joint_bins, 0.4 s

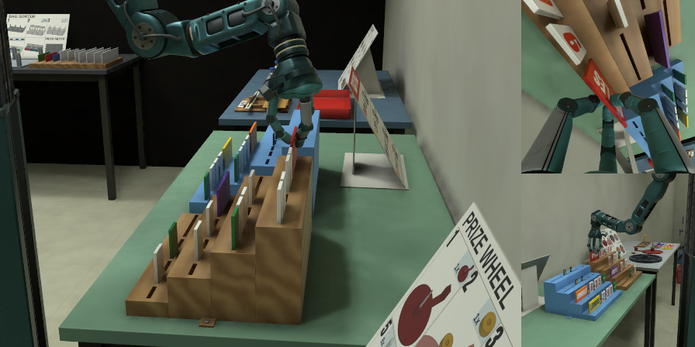R joints 32 26 83 -20 -84 -133, 479 -264 209, 6 16 -98, -19 97 15, 9, tips 0 -13 152, 10 6 151, -11 7 153. Torso joints 844. Base. Camera 143 -1437 519, 21 93 -30, 97 -22 -1

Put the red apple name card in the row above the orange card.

110 125 172 120 84 129 0 128 128 128 128 128 128 128 128 128 128 128 128 128
